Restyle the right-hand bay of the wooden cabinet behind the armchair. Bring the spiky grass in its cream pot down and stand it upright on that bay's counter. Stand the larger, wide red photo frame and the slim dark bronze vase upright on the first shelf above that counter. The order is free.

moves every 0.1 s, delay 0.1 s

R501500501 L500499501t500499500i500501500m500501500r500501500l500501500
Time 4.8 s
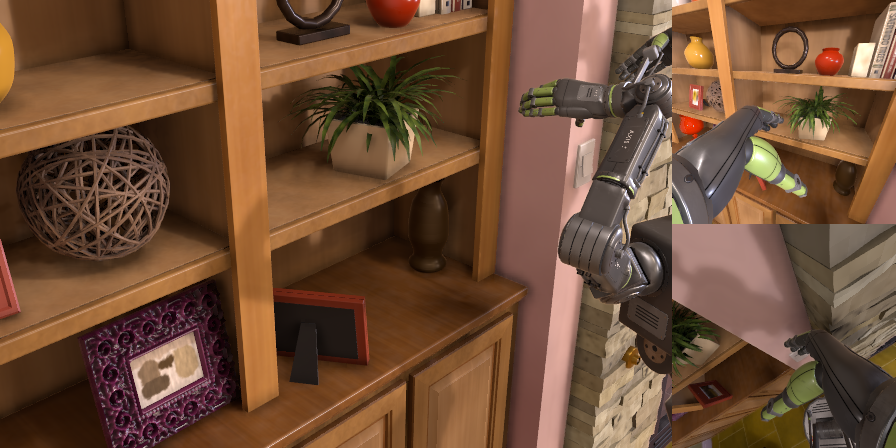C525 R668620720424558470492537592096t515488623i521606624m504606625r487607622l472604602e754642719 L605620644476563574591541495096t515512623i521394624m504394625r487393622l472396602e605653563

L497501502t500489501i500512501m500512500r500512500l500509505
L491503504501499501500t500488501i500514501r500512500l500508504
R500499501 L482507507502498501500t500493501i500506500m500512500r500512500
L471512510503498501500t500494500i500504500m500505500r500505500l501505502
L462515512504497502500i500502500m500501500r500503500
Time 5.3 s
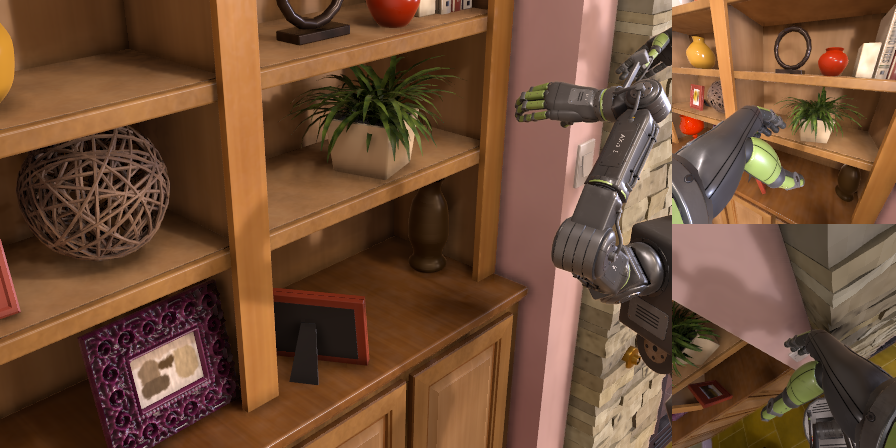C525 R668620720424558470492537592096t515488623i521606624m504606625r487607622l472604602e754642719 L597623646473561575590543498078t515500625i521407625m504408625r488408622l473407608e599657564

L456517514505496502500t500488501i500507501m500501500
L455518515505495502500t500497500i500502500m500502500
L455519515505495502500t500502500i500499500m500501500
L456519515505494502500
L456520515506493502500
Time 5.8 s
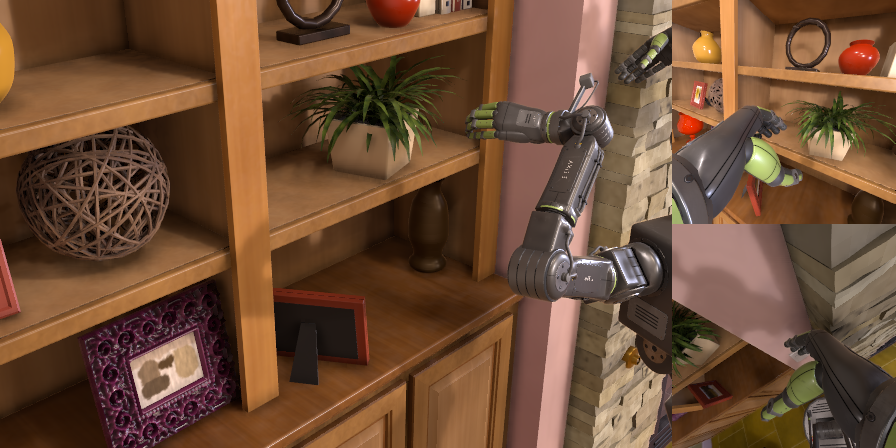C525 R667620720424558470492537593096t515488623i521606624m504606625r487607622l472604602e754642719 L572633652464552577588546510072t515496625i521409626m504409625r488408622l473409609e583672569

L456520514506493502500t500501500
L457521513505492502500
L457523513505491501500
L459524512505491501500e468556558
L461528510506490501500e477564562
